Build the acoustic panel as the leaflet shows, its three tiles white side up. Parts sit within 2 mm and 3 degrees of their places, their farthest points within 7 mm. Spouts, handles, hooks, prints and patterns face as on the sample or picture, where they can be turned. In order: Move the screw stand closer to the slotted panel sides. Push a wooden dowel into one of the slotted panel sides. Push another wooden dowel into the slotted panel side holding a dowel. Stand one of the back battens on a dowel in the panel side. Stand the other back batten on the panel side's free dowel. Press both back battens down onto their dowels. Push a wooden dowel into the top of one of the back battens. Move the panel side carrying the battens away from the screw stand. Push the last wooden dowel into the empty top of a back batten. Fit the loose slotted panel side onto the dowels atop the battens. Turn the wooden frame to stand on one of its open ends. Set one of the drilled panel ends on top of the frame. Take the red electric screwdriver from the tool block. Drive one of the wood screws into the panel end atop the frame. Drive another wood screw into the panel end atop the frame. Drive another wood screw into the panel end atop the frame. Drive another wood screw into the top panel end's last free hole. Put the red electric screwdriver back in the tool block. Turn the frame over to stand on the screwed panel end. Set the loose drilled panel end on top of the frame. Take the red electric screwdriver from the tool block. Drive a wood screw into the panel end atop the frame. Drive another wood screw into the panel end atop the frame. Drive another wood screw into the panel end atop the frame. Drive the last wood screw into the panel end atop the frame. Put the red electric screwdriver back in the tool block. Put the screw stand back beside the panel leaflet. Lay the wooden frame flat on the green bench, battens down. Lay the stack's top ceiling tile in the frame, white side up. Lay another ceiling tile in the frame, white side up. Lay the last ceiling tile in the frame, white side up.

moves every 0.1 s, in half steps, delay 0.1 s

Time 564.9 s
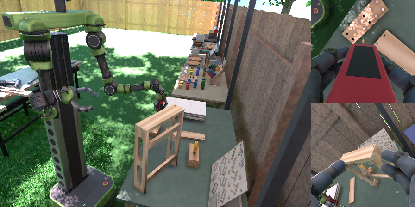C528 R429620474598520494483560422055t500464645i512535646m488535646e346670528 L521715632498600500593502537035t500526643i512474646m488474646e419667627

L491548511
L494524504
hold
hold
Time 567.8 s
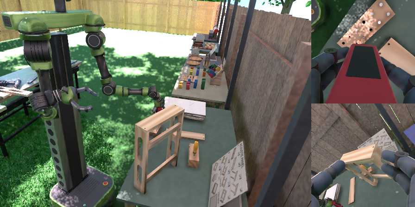C528 R429620474598520494483560422055t500464645i512535646m488535646e346670528 L520726634499600499593501537035t500526643i512474646m488474646e417668627

L498426499
L495416496502500496500
L492408488505498493500
L484396472513498488500
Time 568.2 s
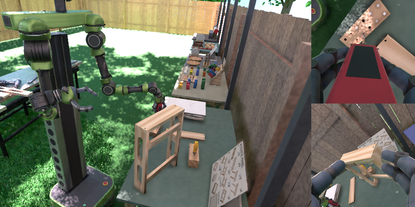C528 R429620474598520494483560422055t500464645i512535646m488535646e346670528 L520716633501600499593500537035t500526643i512474646m488474646e417668627

L475384455520496482500
L469374438524496479500
L466370425524496478500
L465372416524496479500
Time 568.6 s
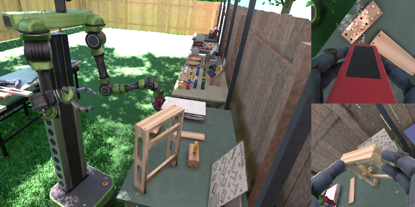C528 R429620474598520494483560422055t500464645i512535646m488535646e346670528 L516698626510599511591487538035t500526643i512474646m488474646e412669625

L466376410524498479500
L467380406520500482500
L467384402519502484500
L468386400517504485500
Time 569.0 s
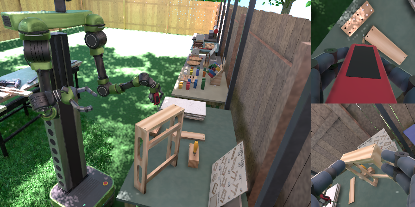C528 R429620474598520494483560422055t500464645i512535646m488535646e346670528 L512680612520595522589473536035t500526643i512474646m488474646e412669621

L469388396516506487500
L470392395513508490500
L471392391512508492500
L472396389511510494500
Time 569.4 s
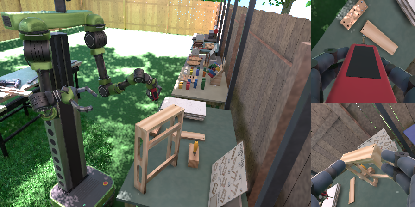C528 R429620474598520494483560422055t500464645i512535646m488535646e346670528 L508664597527592529588464531035t500526643i512474646m488474646e417667614

L473398387509512495500
L474400385508512497500
L474402385505514498500
L474402383504514500500
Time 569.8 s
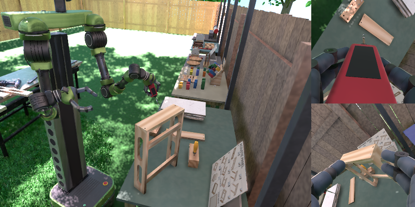C528 R429620473598520494483560422055t500464645i512535646m488535646e346670528 L504649579531590532589461524035t500525643i512474646m488474646e424663602

L475404382504516502500
L478406381502516505500
L479410379501518507500
L479412377499518508500
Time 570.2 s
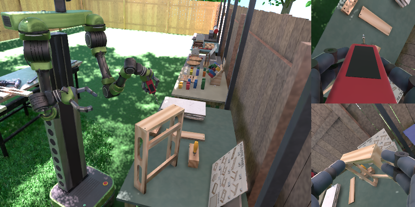C528 R429620473598520494483560422055t500464645i512535646m488535646e346670528 L501634559532590531592462514035t500526643i512474646m488474646e430655587

L479414377499520508500
L482414376496520509500
L482416376495522511500
L483418374495524513500
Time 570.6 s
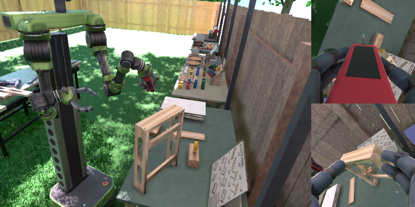C528 R429620473598520494483560422055t500464645i512535646m488535646e346670528 L499623542531591527594466506035t500526643i512474646m488474646e434644572

L484422372494524515500
L484426370491526516500
L487428369491526516500
L488432367491528518500
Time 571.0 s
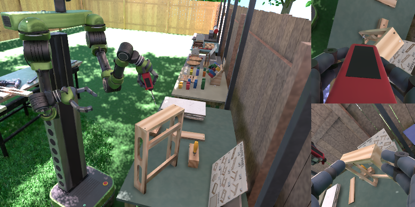C528 R429620473598520494483560422055t500464645i512535646m488535646e346670528 L497612521526594521596474495035t500526643i512474646m488474646e437630560

L490434368489528521500
L490440366488530523500
L491444364486530524500
L493454361485532526500
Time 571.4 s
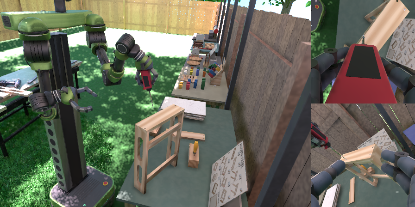C528 R429620473598520494483560422055t500464645i512535646m488535646e346670528 L495603500518597513597485481035t500526643i512474646m488474646e439613550

L493464361484532528500
L496484368483532530500
L497506382484530528500
L498528417487522521500
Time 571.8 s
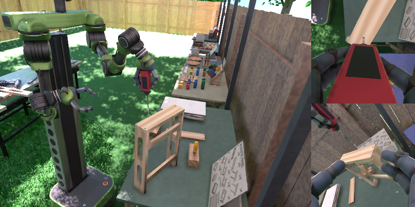C528 R429620473598520494483560422055t500464645i512535646m488535646e346670528 L494600479505600505594497466035t500526643i512474646m488474646e442595545

L498538452490514513500
L499534480
hold
hold
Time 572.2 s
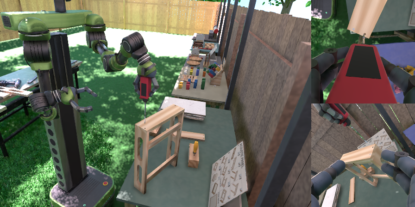C528 R429620473598520494483560422055t500464645i512535646m488535646e346670528 L494605472499600501592501460035t500526643i512474646m488474646e442592545

hold
hold
hold
hold
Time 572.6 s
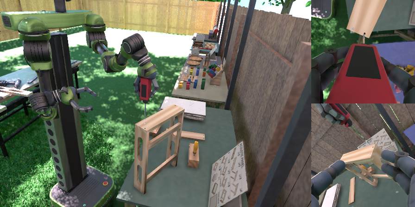C528 R429620473598520495483560422055t500464645i512535646m488535646e346670528 L494606472499600500592501460035t500526643i512474646m488474646e442593545

hold
hold
L500496506
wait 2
L500504504
L502512505
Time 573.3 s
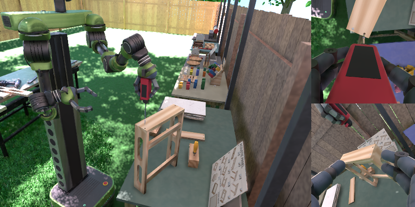C528 R429620473598520494483560422055t500464645i512535646m488535646e346670528 L495606472499600500592501460035t500526643i512474646m488474646e443593545

L505518504
L505520504499500502500
hold
hold
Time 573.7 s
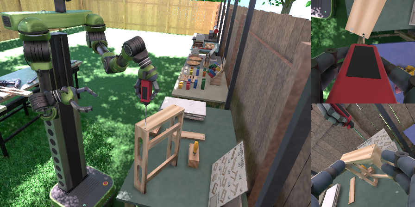C528 R429620473598520494483560422055t500464645i512535646m488535646e346670528 L495609472499600500592501460035t500526643i512474646m488474646e443595546

hold
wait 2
L496506505
L497514503
L497522503
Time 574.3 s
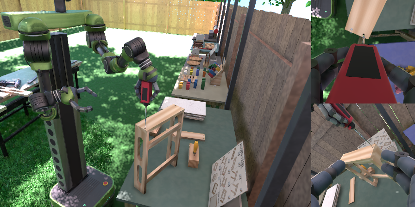C528 R429620473598520494483560422055t500464645i512535646m488535646e346670528 L495610472498600500592502460035t500526643i512474646m488474646e443596546

L498526504
L498526506
L498524506
L498516506
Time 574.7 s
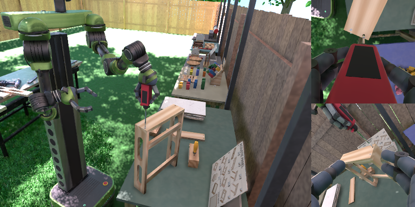C528 R429620473598520495483560422055t500464645i512535646m488535646e346670528 L495614472498600500592502460035t500526643i512474646m488474646e442599547

hold
hold
hold
L498502506
L498508504
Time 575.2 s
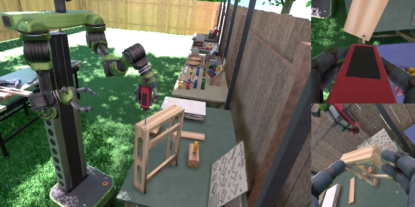C528 R429620473598520494483560422055t500464645i512535646m488535646e346670528 L495616472498600500592502460035t500526643i512474646m488474646e442599547

L498514504t500460479m500536484
L498520504
L500524504
L500526504
L500528504502500501500
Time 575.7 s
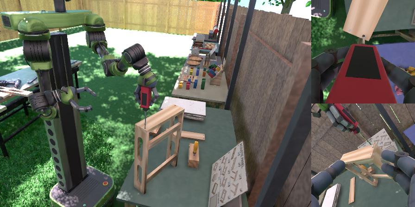C528 R429620474598520494483560422055t500464645i512535646m488535646e346670528 L495617472499600499592501461035t500525643i512474646m488474646e442600547

Lt500460478m500534486
L501530503
L501530503
L501532503
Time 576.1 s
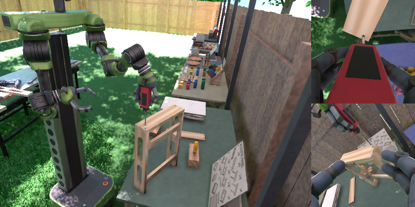C528 R429620474598520494483560422055t500464645i512535646m488535646e346670528 L495617472499600499592500461035t500525643i512473646m488474646e442600547

hold
L500532504
L500534504
hold
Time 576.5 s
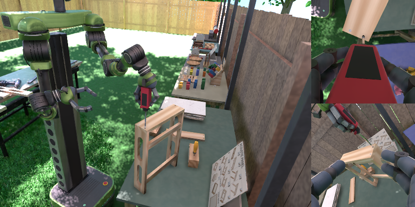C528 R429620474598520494483560422055t500464645i512535646m488535646e346670528 L495617472499600499592501461035t500525643i512473646m488474646e442600547

hold
L499534502
hold
L499534502
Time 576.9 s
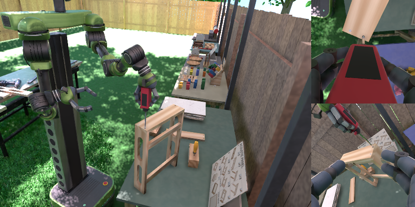C528 R429620474598520494483560422055t500464645i512535646m488535646e346670528 L495618472499600499592500461035t500525643i512473646m488474646e442600547

hold
L501534503
hold
L500534504
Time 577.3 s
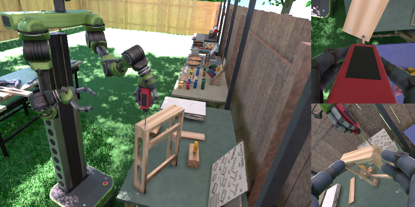C528 R429620474598520494483560422055t500464645i512535646m488535646e346670528 L495618472499600499592500461035t500525643i512473646m488474646e442600547

L500534504
hold
L501534503
L499534502
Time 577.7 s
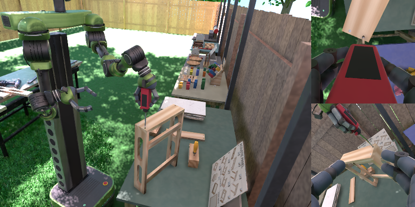C528 R429620474598520494483560422055t500464645i512535646m488535646e346670528 L495618472499600499592500461035t500525643i512473646m488474646e442601547

L499536502
hold
hold
L501536503
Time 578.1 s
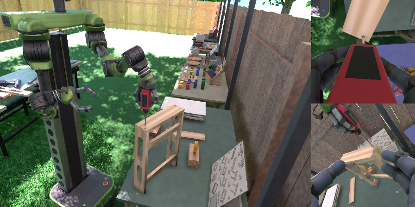C528 R429620474598520494483560422055t500464645i512535646m488535646e346670528 L495619472499600499592500461035t500525643i512473646m488474646e442601547

hold
L501536503
hold
L500536504
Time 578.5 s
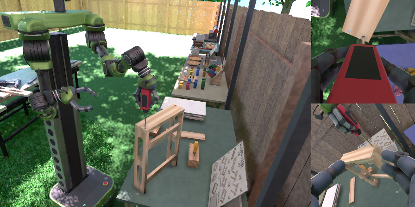C528 R429620474598520494483560422055t500464645i512535646m488535646e346670528 L495619472499600499592500461035t500525643i512473646m488474646e442601547

L500536504
L498536504
L499536502
L499538502
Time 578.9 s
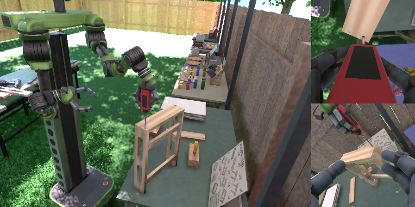C528 R429620474598520494483560422055t500464645i512535646m488535646e346670528 L495619472499600499592500462035t500525643i512473646m488474646e442601547

hold
hold
L501538503
L501538503
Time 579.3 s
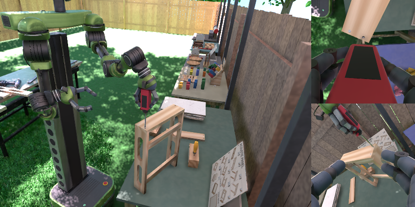C528 R429620474598520494483560422055t500464645i512535646m488535646e346670528 L495620472499600499592500462035t500525643i512473646m488474646e442602547

L501538503
hold
L501538503
L501540503
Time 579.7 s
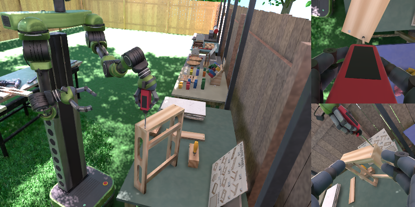C528 R429620474598520494483560422055t500464645i512535646m488535646e346670528 L495620472499600499592500462035t500525643i512473646m488474646e442602547

hold
hold
L499540502
hold
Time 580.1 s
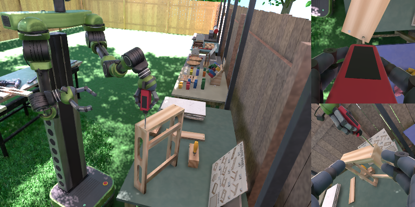C528 R429620474598520494483560422055t500464645i512535646m488535646e346670528 L495621472499600499592500462035t500525643i512473646m488474646e442602547

L499540502
hold
L501540503
L501542503
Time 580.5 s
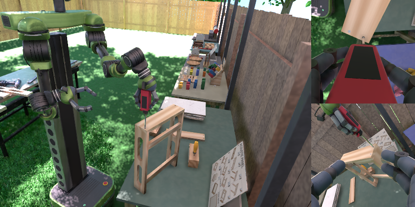C528 R429620474598520494483560422055t500464645i512535646m488535646e346670528 L495621472499600499592500462035t500525643i512473646m488474646e442602547

hold
L501542503
hold
L501542503
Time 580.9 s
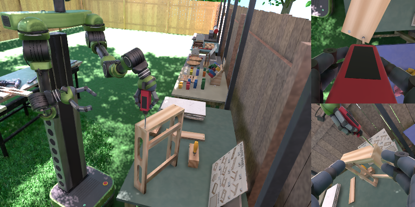C528 R428620474598520494483560422055t500464645i512535646m488535646e346670528 L495621472499600499593500462035t500525643i512473646m488474645e442602548

hold
L501542503
hold
hold
